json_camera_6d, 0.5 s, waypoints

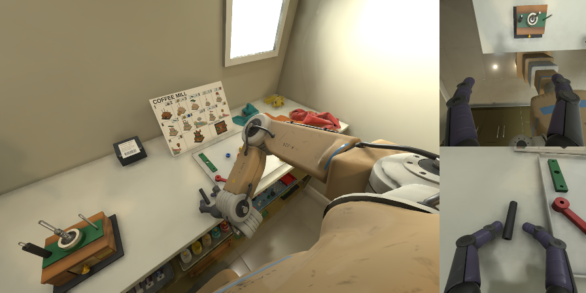R -46 210 634, -51 3 86, 78 -40 48, 33, tips 0 -26 147, 0 24 146. L -416 126 92, 0 75 67, 81 -39 44, 126, tips 0 75 146, 0 -74 147. Base. Head -36 42. Camera 593, 0 -74 -67
{"right": {"position": [-0.046, 0.210, 0.634], "rotation": [-0.360, -0.915, -0.183, 0.781, -0.403, 0.477], "gripper": 0.033, "thumb": [0.000, -0.026, 0.147], "index": [0.000, 0.024, 0.146]}, "left": {"position": [-0.416, 0.126, 0.092], "rotation": [-0.584, -0.541, 0.605, 0.812, -0.388, 0.436], "gripper": 0.126, "thumb": [0.000, 0.075, 0.146], "index": [0.000, -0.074, 0.147]}, "base": [0.000, 0.000, 0.000], "head": [-0.623, 0.729]}

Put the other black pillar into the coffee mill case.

{"right": {"position": [-0.050, 0.216, 0.629], "rotation": [-0.325, -0.938, -0.120, 0.854, -0.346, 0.390], "gripper": 0.034, "thumb": [0.000, -0.023, 0.146], "index": [0.000, 0.027, 0.148]}, "left": {"position": [-0.416, 0.125, 0.092], "rotation": [-0.584, -0.541, 0.605, 0.812, -0.389, 0.436], "gripper": 0.126, "thumb": [0.000, 0.075, 0.146], "index": [0.000, -0.074, 0.147]}, "base": [0.000, 0.000, 0.000], "head": [-0.623, 0.729]}
